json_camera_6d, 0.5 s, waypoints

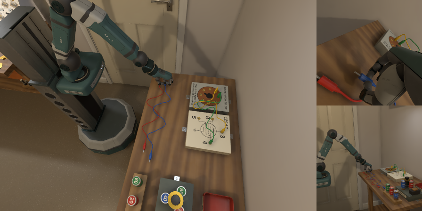R 44 -119 935, 9 56 82, 99 3 -13, 0, tips 17 34 106, 19 53 109, 7 44 66. Base. Camera 1556, -5 -52 -85
{"arm": {"position": [0.044, -0.119, 0.935], "rotation": [0.098, -0.828, 0.552, 0.991, 0.031, -0.131], "gripper": 0.000, "thumb": [0.017, 0.034, 0.106], "index": [0.019, 0.053, 0.109], "middle": [0.007, 0.044, 0.066]}, "base": [0.000, 0.000, 0.000]}

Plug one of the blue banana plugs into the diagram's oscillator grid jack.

{"arm": {"position": [0.084, -0.109, 0.835], "rotation": [-0.010, -0.689, 0.725, 0.979, -0.153, -0.131], "gripper": 0.000, "thumb": [0.020, 0.052, 0.095], "index": [0.024, 0.031, 0.092], "middle": [0.007, 0.045, 0.063]}, "base": [0.000, 0.000, 0.000]}
